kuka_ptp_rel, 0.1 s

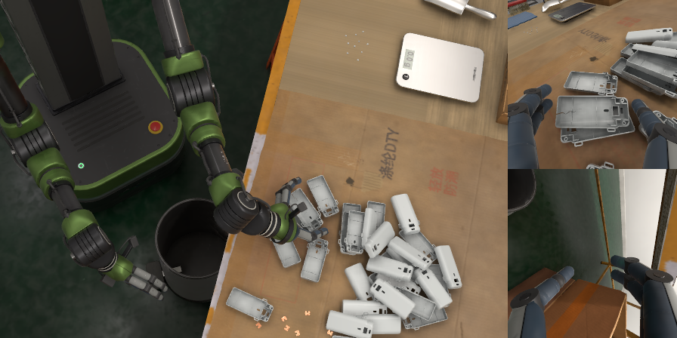R joints 0 22 89 8 -97 -31, 710 -143 628, 69 44 -57, 48 31 82, 53, tips 0 -35 145, 12 34 147, -12 34 147. L joints -13 52 56 -47 -80 165, 761 254 786, -14 80 -59, 98 2 -21, 116, tips 0 67 145, 12 -66 147, -12 -66 147. Torso joints 326. Camera 1109 -204 2325, -30 24 -92, 53 85 5

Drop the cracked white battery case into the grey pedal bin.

L: GRIP(116.1)
